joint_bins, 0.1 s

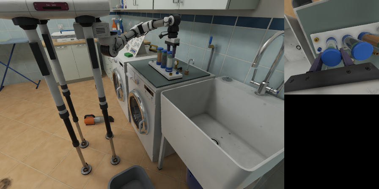R joints -34 104 73 109 -109 -101 99, 646 -175 1018, 0 0 -100, -4 100 0, 52. Torso joints 583. Base. Camera 78 -1023 1307, 31 79 -53, 93 -38 -1

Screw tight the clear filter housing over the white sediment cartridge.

127 130 129 128 127 130 170 99 128 128 128 128
